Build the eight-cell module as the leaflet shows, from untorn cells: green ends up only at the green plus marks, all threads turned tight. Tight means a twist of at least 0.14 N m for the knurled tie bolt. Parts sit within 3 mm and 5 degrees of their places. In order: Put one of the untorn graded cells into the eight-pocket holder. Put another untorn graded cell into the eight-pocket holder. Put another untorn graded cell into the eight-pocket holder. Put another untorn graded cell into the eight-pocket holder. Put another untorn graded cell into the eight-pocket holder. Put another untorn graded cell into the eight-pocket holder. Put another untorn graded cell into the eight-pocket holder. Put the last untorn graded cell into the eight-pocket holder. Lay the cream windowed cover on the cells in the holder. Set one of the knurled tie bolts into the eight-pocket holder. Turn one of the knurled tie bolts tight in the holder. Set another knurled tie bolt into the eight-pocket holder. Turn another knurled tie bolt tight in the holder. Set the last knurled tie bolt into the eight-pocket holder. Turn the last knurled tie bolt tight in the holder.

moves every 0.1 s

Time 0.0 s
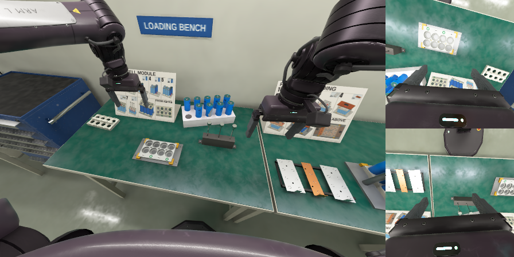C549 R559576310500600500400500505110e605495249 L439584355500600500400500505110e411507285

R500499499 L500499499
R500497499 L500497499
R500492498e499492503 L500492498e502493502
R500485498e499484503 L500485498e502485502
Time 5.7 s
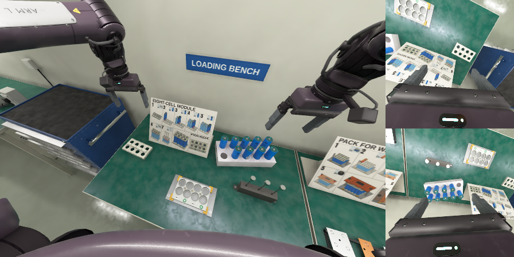C549 R575573314491599510400491501110e613499238 L439584355500600500400500505110e411507285

R529497502506497505500e514514483
R530499501506496506500e515517483
R530503500507494506500e515520483
R529506500508493506500e515523484
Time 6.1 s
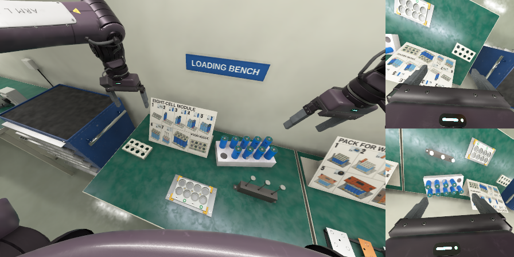C549 R588573315480596519402481492110e620508229 L438584355500600500400500505110e411507285

R526510500508493506500e515526486
R522514500508491506500e515528489
R517518501508489507500
R512523502508488507500
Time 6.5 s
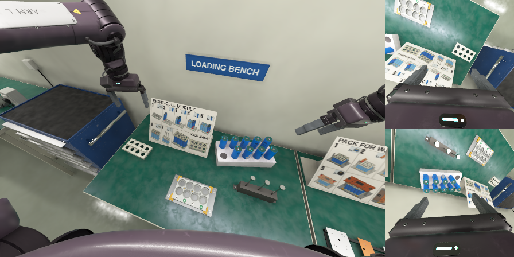C549 R597581317466590526407472475110e627522223 L438585355500600500400500505110e410507286

R506526503509486506500e512536499
R499528504510484505500e511539504
R490531506510482505500e509539511
R482532508510480504500e508539516
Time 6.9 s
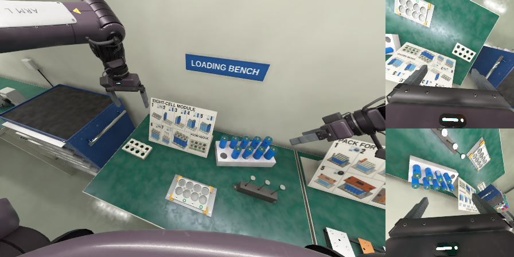C549 R596594320451583528420470447110e631537224 L438584355500600500400500505110e410507286

R475532509511478503500e506538521
R469531511512476502500
R464529512512474501500e501534531
R460528511512473500500e497529535
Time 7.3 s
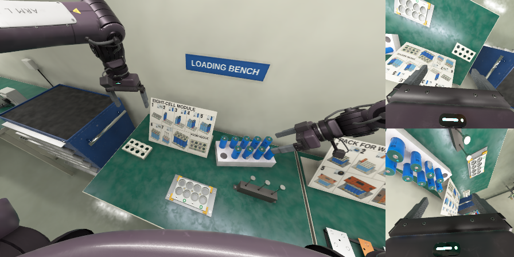C549 R582608325439576521447480417110e633552233 L438584355500600500400500505110e410507285

R457523512514472498500e495522538
R456523509514471496500e492517539
R458521507514471495500e490511539
R461519506513470494500e487504541
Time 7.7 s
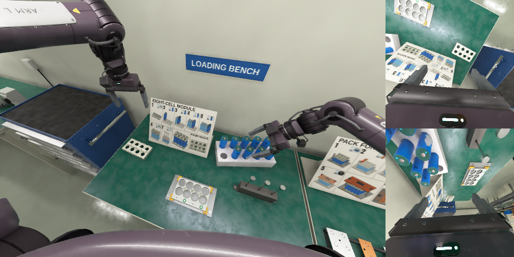C549 R566617329436576510483499401110e630559249 L438584355500600500400500505110e410506285

R465517504513470493500e486498542
R470516504513471491500e484495539
R476515503513471490500e483490538
R482513503513472490500e483487534
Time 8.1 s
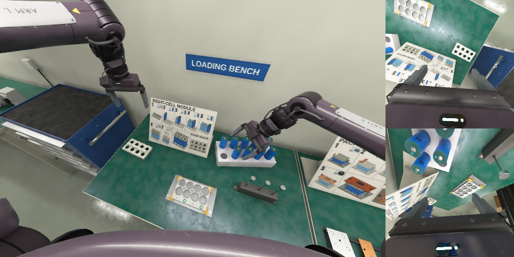C549 R553625331445583498529517406110e624557265 L438584355500600500400500505110e410506285

R488511504512473489500e482484532
R495510505511474488500e481481530
R501507506510475488500e481478526
R505505507509477488500e482478522
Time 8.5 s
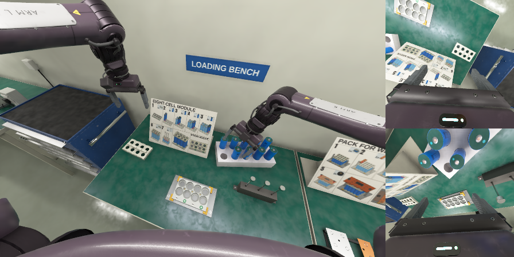C549 R551631335464593493571522433110e616549277 L439585355500600500400500505110e410507285

R509504507508479487500e482481519
R512501508507481487500e481480517
R514499509506483488500e483480514
R515497509505484489500e483480512
